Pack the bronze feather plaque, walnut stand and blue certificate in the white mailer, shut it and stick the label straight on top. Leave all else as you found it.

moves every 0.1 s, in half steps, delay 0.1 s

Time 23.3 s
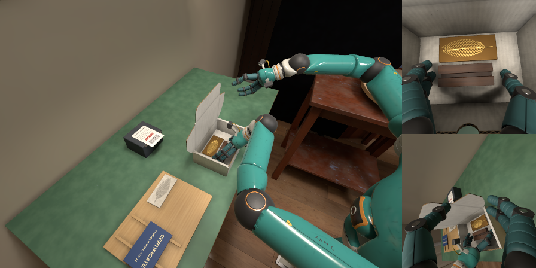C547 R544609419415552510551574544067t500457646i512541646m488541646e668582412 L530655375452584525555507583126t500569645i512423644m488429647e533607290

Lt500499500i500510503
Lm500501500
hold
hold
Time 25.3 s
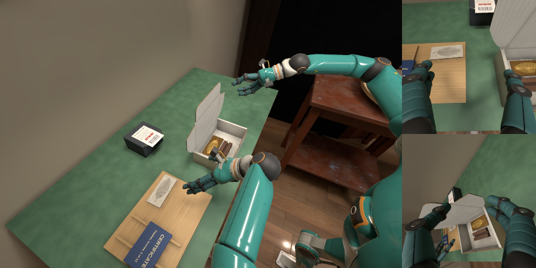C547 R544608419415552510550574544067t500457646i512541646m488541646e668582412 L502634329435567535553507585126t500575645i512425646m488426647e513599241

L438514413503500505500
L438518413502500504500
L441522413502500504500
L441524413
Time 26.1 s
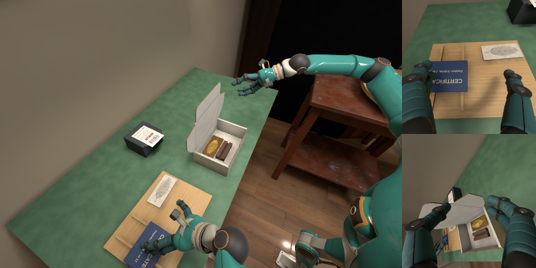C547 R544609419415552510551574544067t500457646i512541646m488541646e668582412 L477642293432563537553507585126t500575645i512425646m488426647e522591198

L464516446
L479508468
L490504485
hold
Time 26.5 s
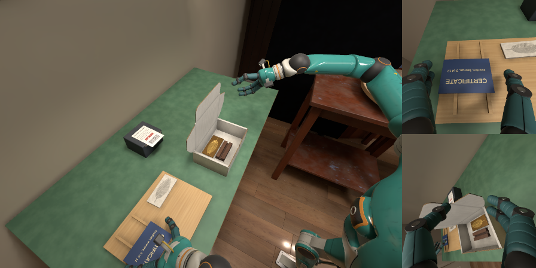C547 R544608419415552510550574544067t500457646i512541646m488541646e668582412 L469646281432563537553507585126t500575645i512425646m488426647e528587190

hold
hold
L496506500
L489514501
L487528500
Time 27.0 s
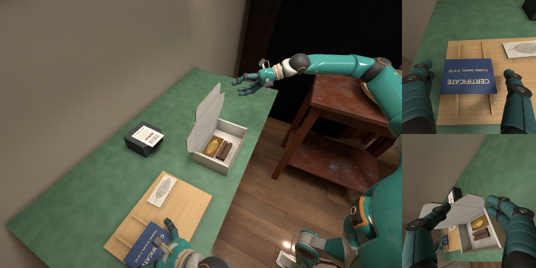C547 R544608419415552510550574544067t500457646i512541646m488541646e668582412 L468647280432563537552507585126t500575645i512425646m488426647e528587190

L484534499
L487530502
L494522501
L498512501
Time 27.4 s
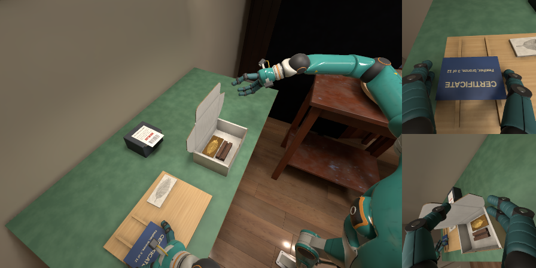C547 R544608419415552510551574544067t500457646i512541646m488541646e668582412 L465653280432563537552507585126t500575645i512425646m488426647e526590191

hold
hold
Lt500495500i500505500m500505500
Lt500488500i500513500m500512500
L500502500498500501500t500487500i500512500
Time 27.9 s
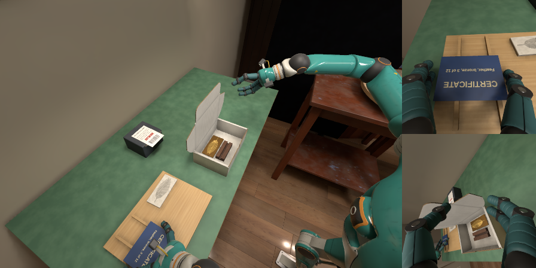C547 R544608419415552510550574544067t500457646i512541646m488541646e668582412 L465654280432563537553506585126t500575645i512427647m488427647e526591191

L499502498t500488500i500511500m500510499
Lt500501501i500511500m500498500
Lt500499502i500501500m500504501
Lt500492503i500503501m500510503
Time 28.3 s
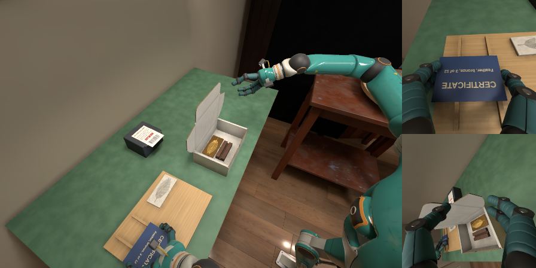C547 R544608419415552510550574544067t500457646i512541646m488541646e668582412 L465654280432563537553507585112t500567645i512444647m488433646e526591191

Lt500485503i500506502m500515503
Lt500484503i500509502m500515503
Lt500482502i500509500m500518502
Lm500519502
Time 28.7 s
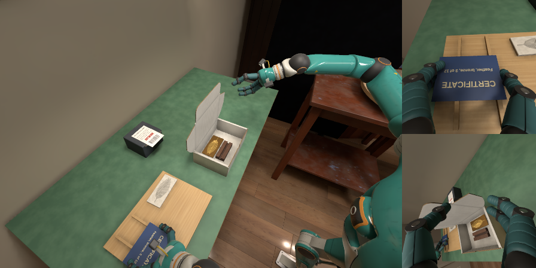C547 R544608419415552510550574544067t500457646i512541646m488541646e668582412 L465654280432563537553507585108t500566646i512448648m488434646e526591191

Lt500483501i500504499m500521502
Li500503500m500523503
L500500500m500523503
L502490499
L504476500
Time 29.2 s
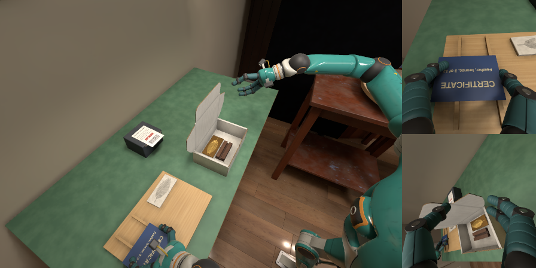C547 R544608419415552510550574544067t500457646i512541646m488541646e668582412 L465654280432563537552507585102t500564645i512456648m488433646e526591191

L512454510
L525442523
L540452547e488492524
L551470570
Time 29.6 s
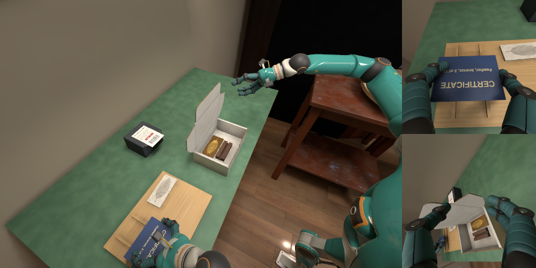C547 R544608419415552510550574544067t500457646i512541646m488541646e668582412 L469644283432563537552507585102t500563645i512456648m488432645e527588191

L558480583
L559482582
L559478582t500485502m500525503
L559480582500498500500
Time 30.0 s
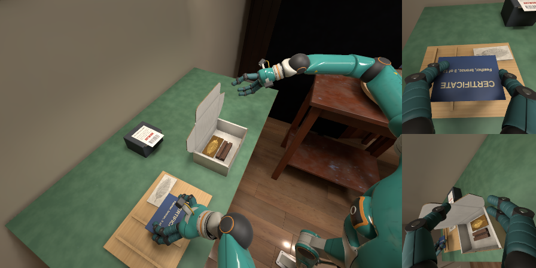C547 R544608419415552510551574544067t500457646i512541646m488541646e668582412 L482639301432563537553508585102t500563645i512456648m488432645e520593203

L559482582
L557484581e479516596
L558486583
L558488583
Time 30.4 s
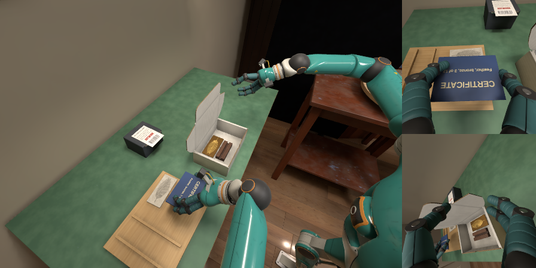C547 R544608419415552510551574544067t500457646i512541646m488541646e668582412 L494635319431563536552508585102t500563646i512456648m488433645e513598223

L558492585
L556490584502500499500
L554492585
L555496587
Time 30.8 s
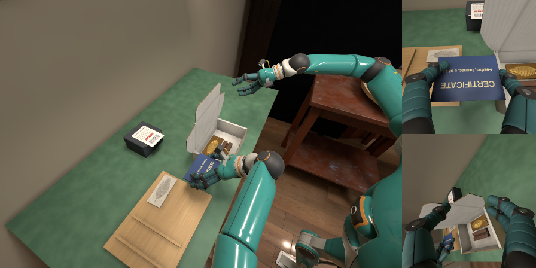C547 R544608419415552510551574544067t500457646i512541646m488541646e668582412 L507633337431563537552507585102t500563646i512456648m488433645e513601246

L558496587e527484603
L557496586e533464596
L557494586e540456592
L554494585e546468587
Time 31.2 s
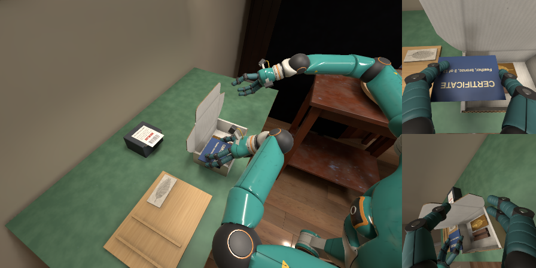C547 R544608419415552510550574544067t500457646i512541646m488541646e668582412 L519632356431563536552507585102t500563646i512456648m488433645e519598268

L550496578
L545496567
L531498549
L520498530
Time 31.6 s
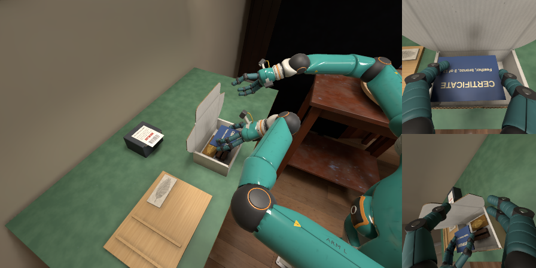C547 R544608419415552510551574544067t500457646i512541646m488541646e668582412 L529631372431563536552507585102t500563646i512456648m488433645e529594286

L509498513
hold
Lt500486502m500526503
hold
L498502501
L495508503499500498500
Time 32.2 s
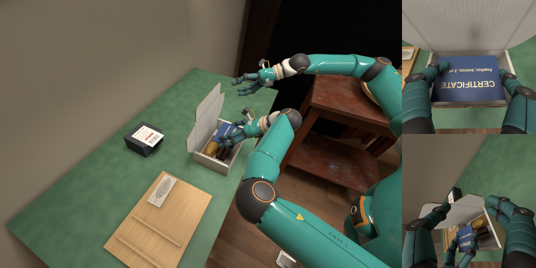C547 R544608419415552510550574544067t500457646i512541646m488541646e668582412 L531631375431563537552507585102t500564645i512456648m488433645e532594289

L489520505497500495500
L480538510495500491500
L472554512495500489500
L469560514495500489500
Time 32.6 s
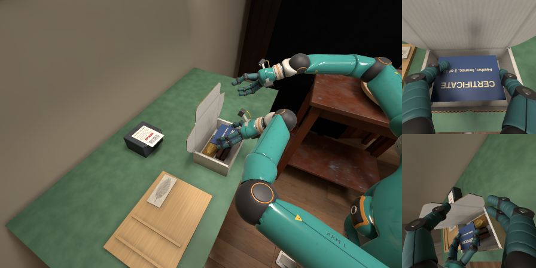C547 R544608419415552510550574544067t500457646i512541646m488541646e668582412 L528635376434566535552507585102t500564645i512456648m488433645e532596289

L471558513495500489500
L480550510495502489500
L491542505495502491500
L496532502496500493500
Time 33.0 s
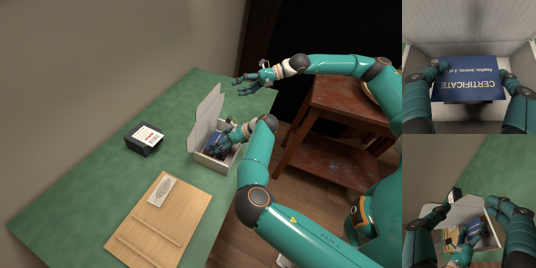C547 R544608419415552510551574544067t500457646i512541646m488541646e668582412 L522648379439573532553506585102t500564645i512456648m488433645e532602289

L496526502t500489502m500520503
L498512501499500498500t500496501m500507502
Lt500501500i500499500m500499500
Lt500502500i500497500m500498500
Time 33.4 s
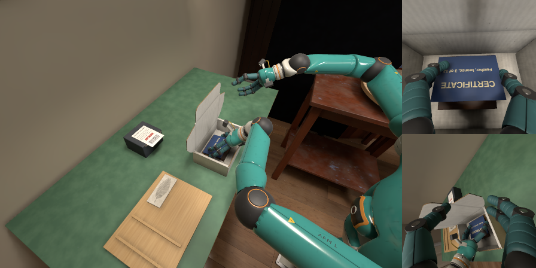C547 R544608419415552510551574544067t500457646i512541646m488541646e668582412 L522654379442575531553506585103t500565645i512456648m488433645e533605290

L500500500t500503500i500496500m500497500
Lt500504500i500495500m500496500
Lt500509500i500479500m500494501
Lt500508500i500474499m500497501
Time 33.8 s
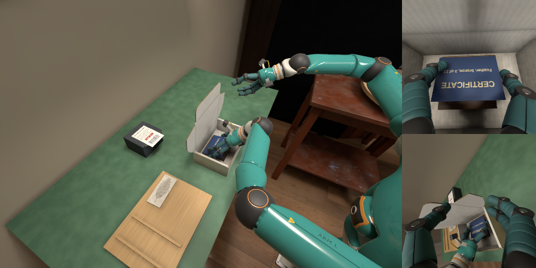C547 R544608419415552510550574544067t500457646i512541646m488541646e668582412 L522653379442575531553506585111t500568645i512453648m488428645e533605290

Lt500504500i500479498
hold
hold
hold
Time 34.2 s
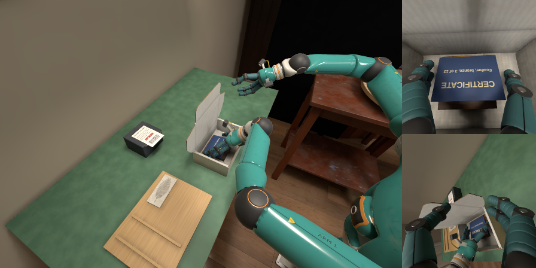C547 R544608419415552510550574544067t500457646i512541646m488541646e668582412 L522654379442575531553506585126t500575645i512427647m488425646e533605290

L505488497
L513474494t500495500i500504500m500505501
L521450487t500488500i500512500m500513501
L528428484t500488500m500512500
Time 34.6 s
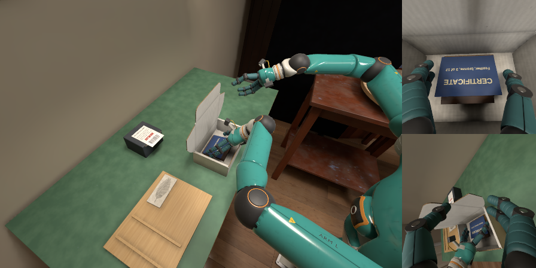C547 R544608419415552510550574544067t500457646i512541646m488541646e668582412 L524650378442575531553506585126t500572646i512430647m488428647e533603289

L529412478502498499500t500490499i500510499m500510499
L525410474505498497500t500493500i500510500m500510500
L505424466518494495500t500495500i500511500m500511500
L486444458528488493500t500495500i500512500m500512500
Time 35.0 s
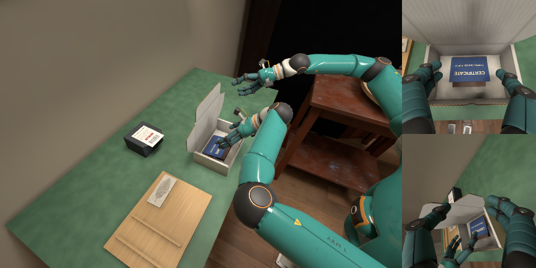C547 R544608419415552510550574544067t500457646i512541646m488541646e668582412 L529631373443575534552502585098t500559646i512444647m488443647e530594287

L472464454532488493500t500494500i500511500m500511500
L469474455532488493500t500492500i500505500m500510500
L468476458532488493500t500492500i500505500m500505500
L468476458534488492500t500491500m500503500
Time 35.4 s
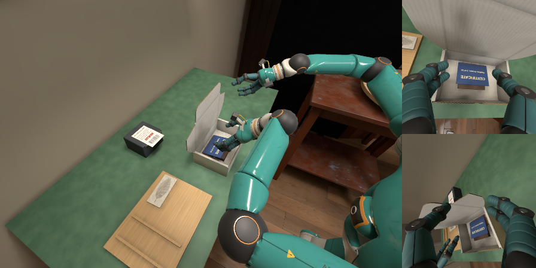C547 R544608419415552510550574544067t500457646i512541646m488541646e668582412 L525624365443569544545481587081t500553646i512455647m488455647e522594274

L468478458534488492500t500501500i500502500m500502500
L468478458532488493500t500493500i500509499m500510499
L468476458532488493500t500497500i500501500m500501500
L465474457534486492500t500496500
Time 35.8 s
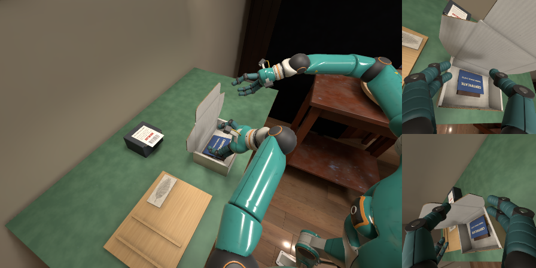C547 R544608419415552510550574544067t500457646i512541646m488541646e668582412 L517618355442559557534454582067t500545646i512461646m488462646e515598258

L456472453531486486500t500499500
L449468452528488484500
L444466455524490481500
L445470458519492479500
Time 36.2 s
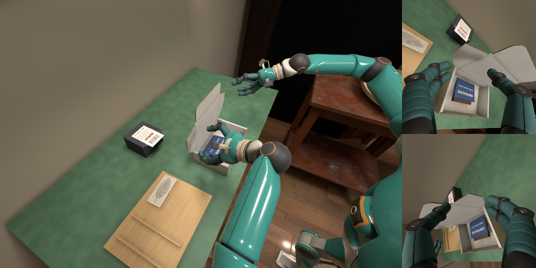C547 R544608419415552510550574544067t500457646i512541646m488541646e668582412 L507611345442551564521434572067t500543646i512459647m488459647e513601242

L458478470512494483500
L475484481508496489500
L489494492
L496498497
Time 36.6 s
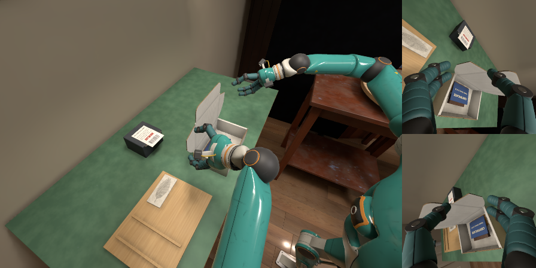C547 R544608419415552510550574544067t500457646i512541646m488541646e668582412 L499607339445551566510426566067t500543646i512459647m488459647e513600231

hold
hold
R493500504498502501500 L494502505504496498500
R484500508495506503500 L487502509506492495500
R471502517487514506500 L472504516510486493500
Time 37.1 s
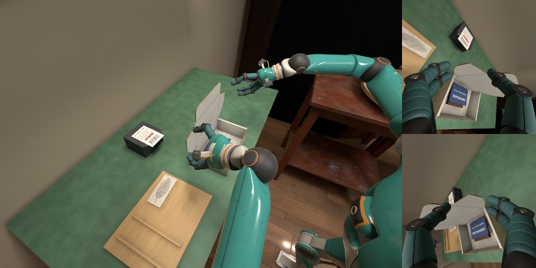C547 R543608419415551511551575543067t500457646i512541646m488541646e667582412 L498607339445551566508425565067t500543646i512459647m488459647e513600231

R460502522481520507500 L460506522515480490500
R451504527479524508500 L454508528518476487500
R446502531478528509500 L450506530520472486500
R446502531478528509500 L449506532520472486500
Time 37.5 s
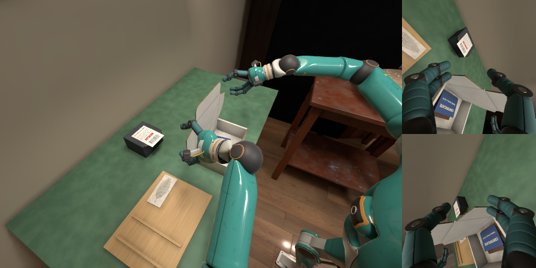C547 R533609425414549517552582524067t500457646i512541646m488541646e659585412 L489608344439549563492418556067t500543646i512459647m488459647e513604237

R451502527478526509500 L453506531518472487500
R462502514481522507500 L469506527515478490500
R477502498489516505500 L490504521513486494500
R495500478495508503500 L518500513507492496500
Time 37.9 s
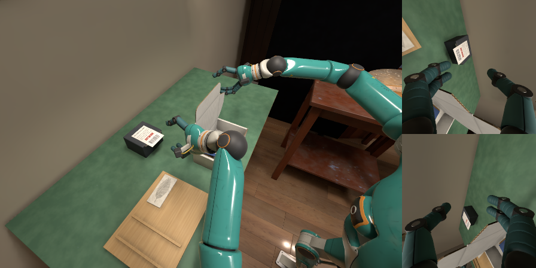C547 R524610429416547525549587502067t500457646i512541646m488541646e648589411 L481609351433547557475413543067t500543646i512459647m488459647e514608246

R515500463e514490502 L538498508
R527500460498500501500 L549498504e501496511
R528500457494500501500 L552500501503500496500
R521500453483498502500 L552500505511502486500
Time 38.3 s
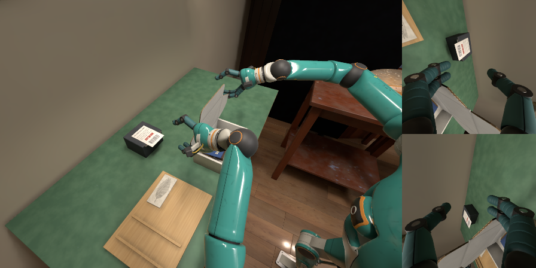C547 R528610423416547527549587499068t500457646i512541646m488543646e650588412 L488609351431547556473413541069t500543646i512459647m488456647e514608249

R516504456472496503500 L547504508518504478500
R506506468467492501500m500498501 L530506512520508474500m500503500
R497506477468486498500m500498501 L520506517518514473500
R492504484472478498500 L511504517514520475500m500503500
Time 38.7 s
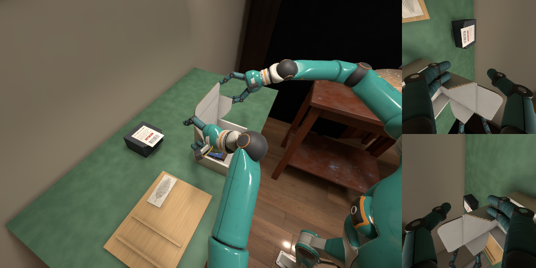C547 R531610415415551514549586484067t500457646i512541646m488542647e654588412 L496610353442550564461414532068t500543646i512459647m488457647e515611249

R489504488477472498500 L506504517512526478500
R486502489480468496500m500499500 L502504517509532482500
R487504487487466496500 L505504518504536487500
R497506481500464500500 L514504511502536499500
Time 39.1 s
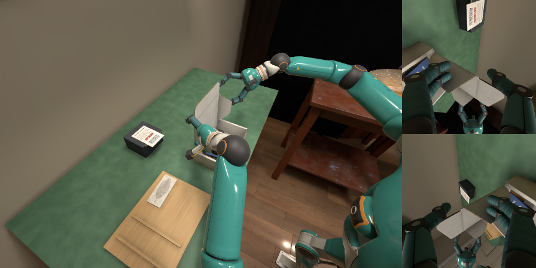C547 R529611412416553491554582481067t500457646i512541646m488542647e651590412 L498611356462552576455417534068t500543646i512459647m488458647e515614245

R511508477510466506500m500499499 L524506503501534511500
R519510475515468508500 L530508496499532516500
R520512474516468510500 L531510495498530519500
R520512477518470513500 L530512494502530521500
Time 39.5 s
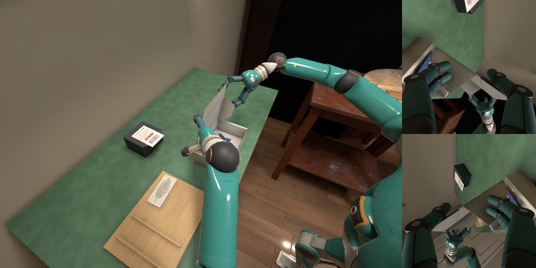C547 R531613407420552470553584502067t500457646i512541646m488541646e650595412 L504612357481551584473415546067t500543646i512459647m488459647e515615241

R521514480518472518500 L529514495505530524500
R521514480518472518500 L528512493505528524500
R521516480518472518500m500500501 L528514493507526523500
R522518482515472521500 L525516492512526523500m500501500
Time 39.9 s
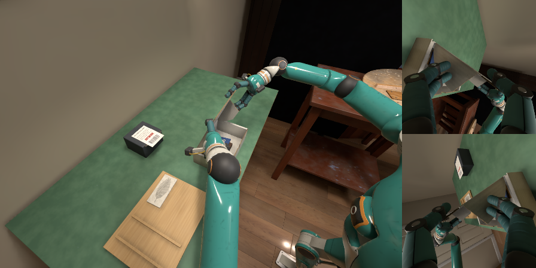C547 R535615403421547461542588521067t500457646i512541646m488541646e653601412 L509614356490547588496412547067t500543646i512459647m488459647e515617236

R523520484512472523500m500500501 L523518488513526522500m500501500
R522520487510474524500 L522518487515526521500m500501500
R521520489510474524500 L522518487515526521500m500499500
R521516494516476523500 L518514487511524526500m500500501
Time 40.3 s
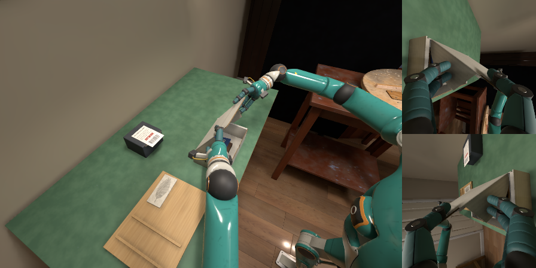C547 R541619399423537448518591538068t500457646i512541646m488542647e656609412 L516618353502536593522409535067t500543646i512459647m488459647e516621228

R520510499522480521500t500501500m500499500 L512508485505522529500m500501500
R516502501525482519500 L509502487500520531500
R511498499529484517500t500501499 L508498489498518532500
R506496499530484514500 L506494495497516533500
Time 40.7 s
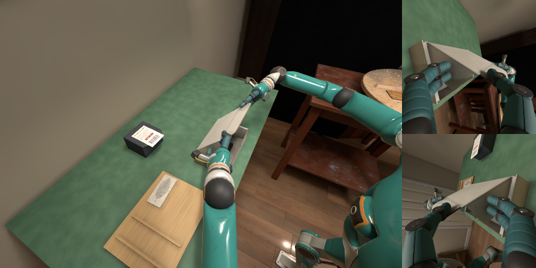C547 R544620398426535442497584554067t500457646i512541646m488542647e657614411 L518619350509535593547416527068t500543646i512459647m488459647e517621224

R502494495530484512500 L505492502495514534500t500499500m500499500
R500492491528486511500 L505492506495514530500
R498492487523488511500 L509494509497512524500
R494494479516490510500 L513496518499510516500
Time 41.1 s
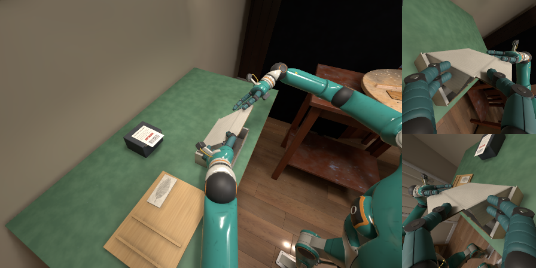C547 R545619397429541442483570569066t500459645i512541646m488542647e656613411 L520618351510540591568430523067t500542646i512459647m488458647e516617225

R491498473509490509500t500499501 L518498522502510513500
R496504479510486511500 L515504512504514516500t500500499m500501500
R502506486514480515500t500499501 L514506506505520520500
R502508486521480514500m500493500 L513508504501520524500m500508501
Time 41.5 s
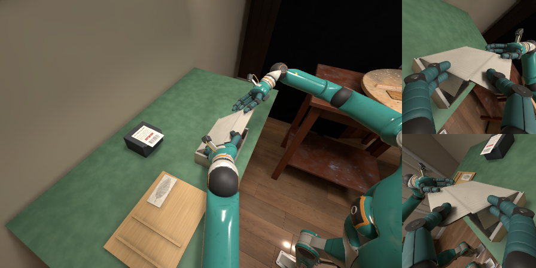C547 R545619394431541441474562574069t500458645i512541646m488548646e654613411 L522618353512541590576438518069t500541645i512459647m488452646e515617228

R503506483527484513500t500503500i500498500m500496500 L515506504497518530500t500501500m500511501
R504504482531488513500t500506499i500495500m500493500 L518504504493512535500t500501500m500512501
R503504483534494510500 L519506506488506535500t500502501m500514501
R501506484535500507500 L518506509485500532500m500514501
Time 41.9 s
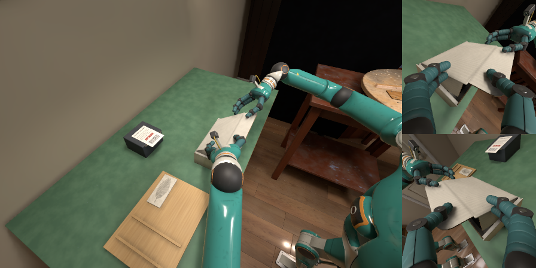C547 R546621391433549443460541582065t500462645i512538646m488549646e655613411 L525620353511549587591460512068t500542645i512459647m488454647e515614230

R500508487536506504500i500499500m500492500 L515508508484496530500m500511500
R502508490537510502500t500494500i500505500m500498500 L512510505482492531500t500501500m500499500
R501506488534512501500i500505500 L510510506481490530500m500495500
R501508488534514501500 L510510506481486530500m500494500
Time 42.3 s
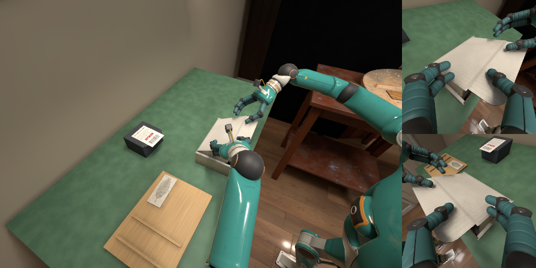C547 R546623389430560462463516592062t500461645i512539646m488541646e658608412 L527622354495560580597483519065t500543646i512459647m488464647e513608236

R499510489534516501500 L508512507481484530500
R498512492530518503500 L506512508484482530500
R496512493530520505500 L505512509488478529500
R496512493530522505500 L505512509489476528500
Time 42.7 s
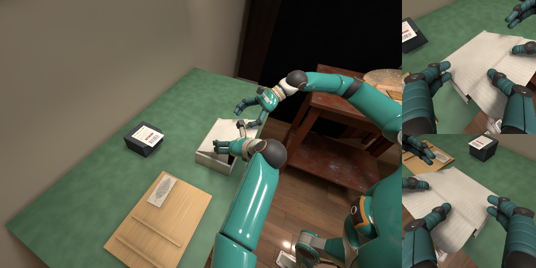C547 R546625387426566486475492597067t500458645i512541646m488542646e659603413 L528624355471566570595508532068t500543645i512459647m488459647e514604247

R495510491528524506500 L504512507489476528500t500499500
R495510494525526505500 L502512508488474524500
R492510497522530504500 L500514509488470520500e522484570
R490510498521532503500 L498514510489470519500e523476567
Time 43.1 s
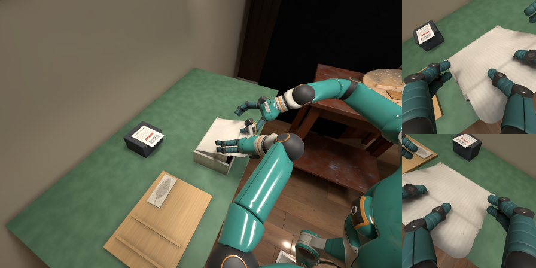C547 R545627386424563514494472596067t500458645i512541646m488542646e655604412 L528626357447563557584528547068t500543645i512459647m488459647e516602261

R492514497519530502500e446514491 L497516508491470518500e525470563
R500522496513524500500e462516490 L504524503493476513500e522472552
R507528496509516500500e479520493 L508530498496484509500t500500501e518478536
R514538497500508500500 L509538491498492501500e506486513
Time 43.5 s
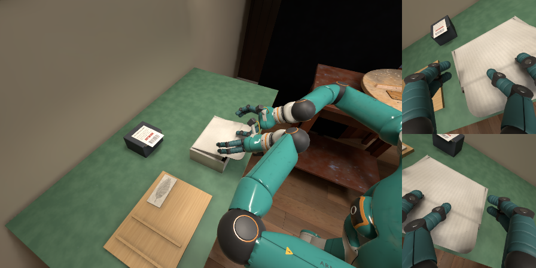C547 R544631386428559536513461591067t500458645i512541646m488542646e645607410 L529630357431559542570539560066t500542645i512459647m488459647e521596274

R516536501493502499500 L506536486501498493500e496490493
R513522504489498496500 L504522487502502490500e491494482
R509508504492496497500 L504510489502504490500
R504502504495498498500 L501508493501502493500t500502500
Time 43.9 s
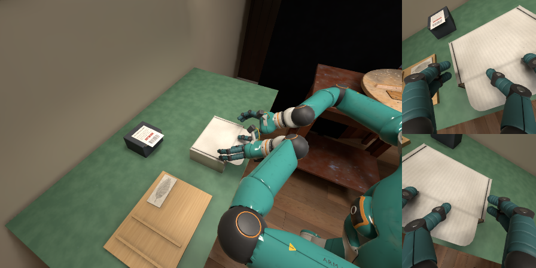C547 R547637386429561535514464592067t500458645i512541646m488542646e647610411 L529635355432561541570536562065t500541646i512459647m488459647e521594274

hold
hold
hold
R508498507 L499504485t500503500
R519494515 L497500472t500504499
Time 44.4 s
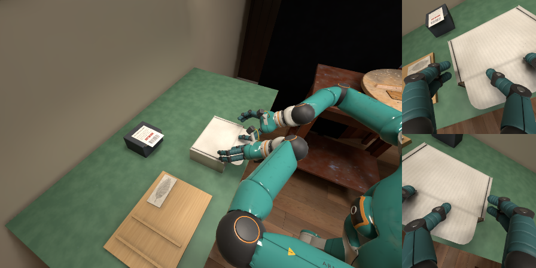C547 R548637387429563532513466593067t500458645i512541646m488542646e649610411 L530636354434562542571533562065t500541646i512459647m488459647e521594272

R527486522 L497488463
R530474525 L496474462
R525458528496502502500 L492456466502500499500t500499500
R517448525490504503500 L486446473506496495500
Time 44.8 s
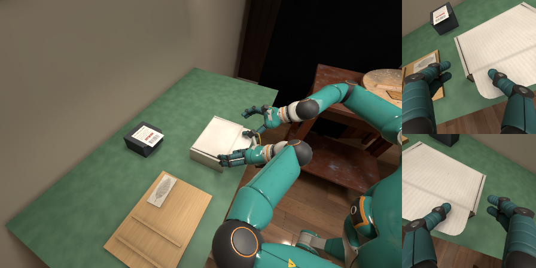C547 R552635390429562533513466593067t500458645i512541646m488542646e656606412 L529634348434563542571533562069t500544645i512459647m488459647e518592266

R507454523480508505500 L485452483513492487500
R500468522472510507500 L482466491521488480500
R497476524469512509500 L481474494525486478500t500499500
R496476522467514510500 L482476496528484479500
